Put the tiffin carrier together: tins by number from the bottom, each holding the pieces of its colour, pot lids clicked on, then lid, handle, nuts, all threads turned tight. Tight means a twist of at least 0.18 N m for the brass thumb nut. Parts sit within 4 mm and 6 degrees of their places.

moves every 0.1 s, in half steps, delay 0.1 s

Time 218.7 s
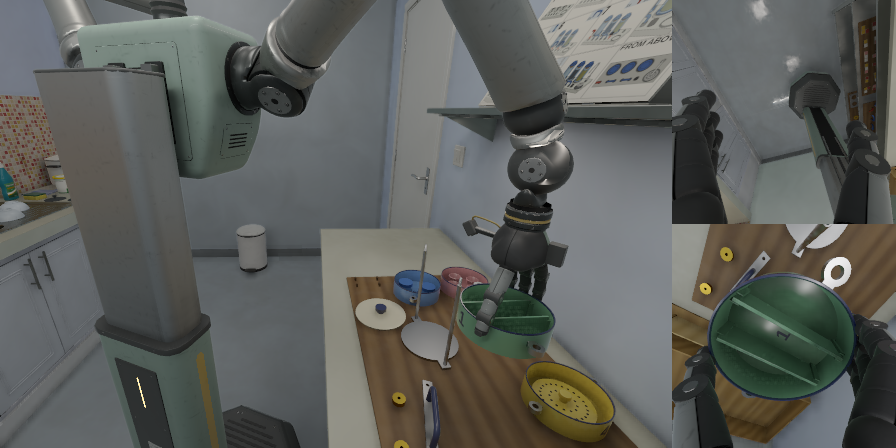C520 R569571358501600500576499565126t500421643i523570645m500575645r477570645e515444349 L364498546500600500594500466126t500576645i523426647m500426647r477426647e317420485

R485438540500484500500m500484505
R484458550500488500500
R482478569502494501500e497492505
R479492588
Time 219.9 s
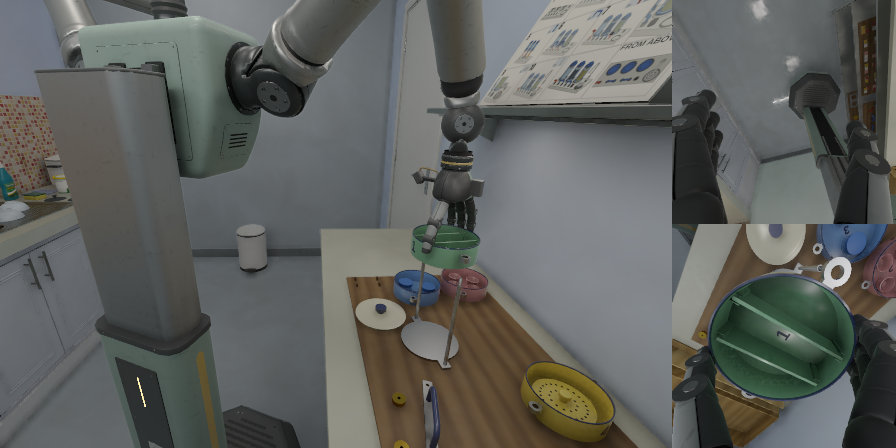C520 R558563404501600500572499570126t500421643i523570645m500575645r477570645e524442357 L364498546501600500594500466126t500576645i523426647m500426647r477426647e317420485

hold
hold
R500520500t500540509i500476504m500485505r500483503
R502542501497500501500
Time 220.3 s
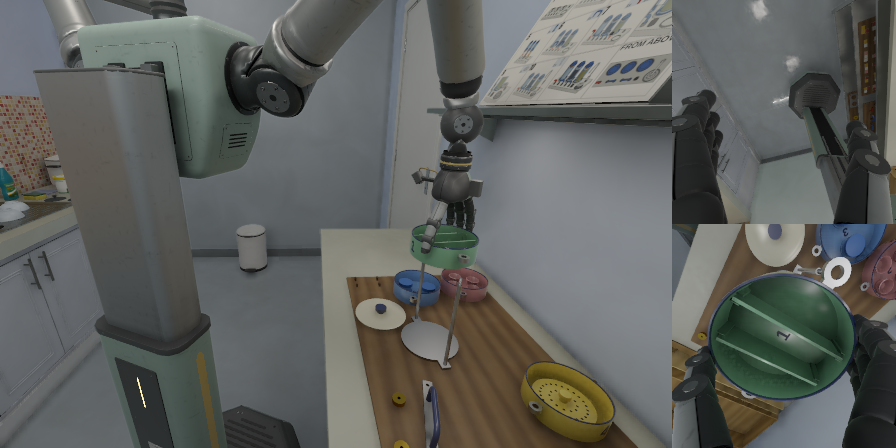C520 R558565404501600501572499570126t500421643i523570645m500575645r477570645e525443357 L363498546501600500594499466126t500576645i523426647m500426647r477426647e317420485

R501546498
R501538498
R499532497
R497530496
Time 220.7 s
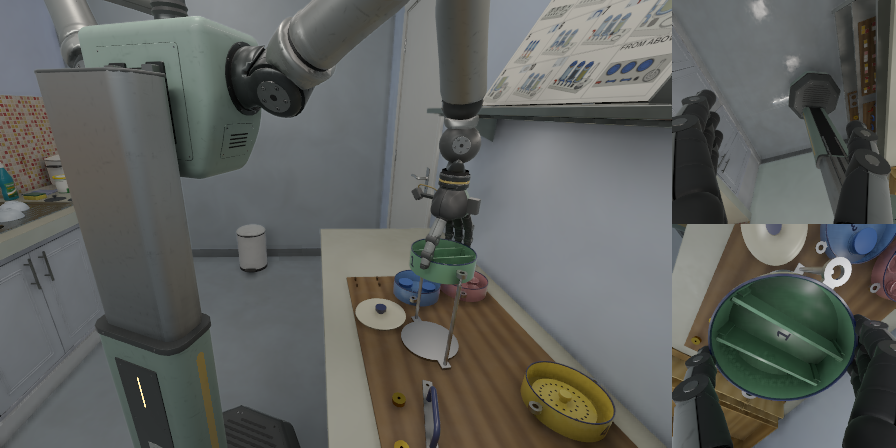C520 R559575404500600499572501570126t500421643i523570645m500575645r477570645e532448360 L364498546501600500594500466126t500576645i523426647m500426647r477426647e317420485

R495536497
R496548500
R498566499
R499584497
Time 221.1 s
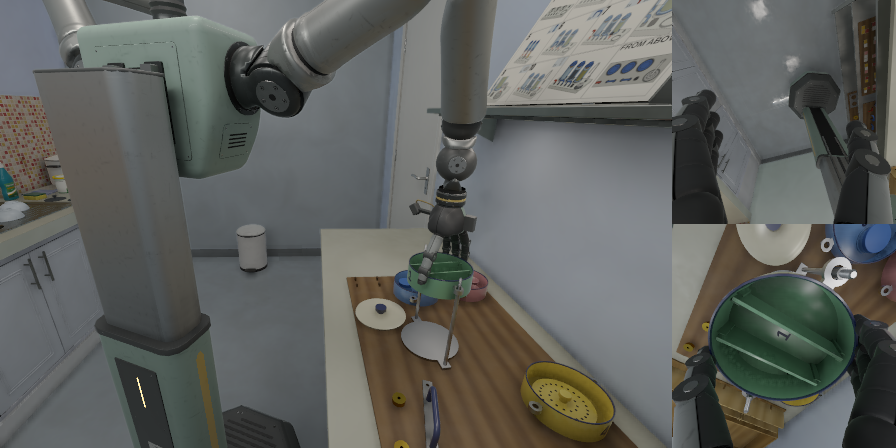C520 R559586404500600499572500570126t500421643i523570645m500575645r477570645e538455363 L363498546501600500594499466126t500576645i523426647m500426647r477426647e317420485

R498592499
R498590499
R496588498i500474504m500485505
R496586498
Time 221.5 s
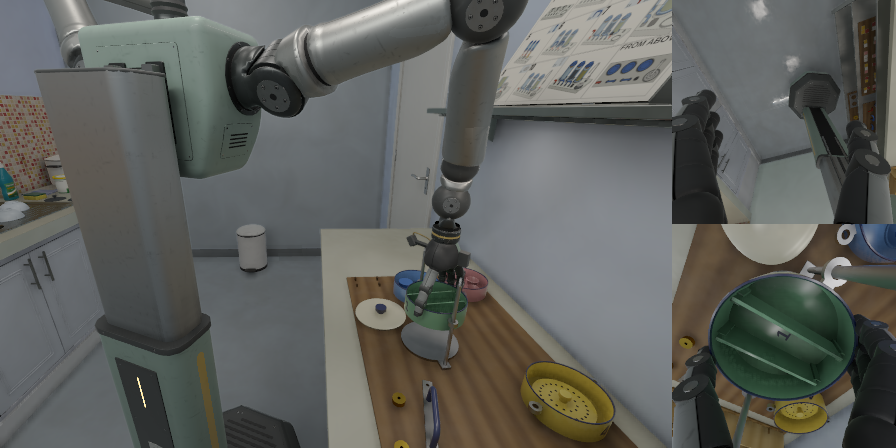C520 R559605404500600499572501570126t500421643i523570645m500575645r477570645e545465368 L364498546501600500594500466126t500576645i523426647m500426647r477426647e317420485

R496572498
R496556498
R496536498
R496520498
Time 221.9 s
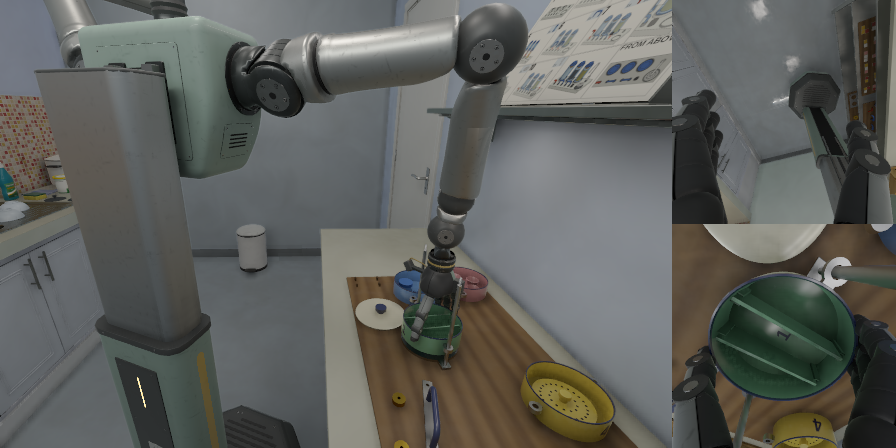C520 R559621404500600499571501570126t500421643i523570645m500575645r477570645e551478375 L364498546501600500594500466126t500576645i523426647m500426647r477426647e317420485

R496508498
hold
hold
R498500499
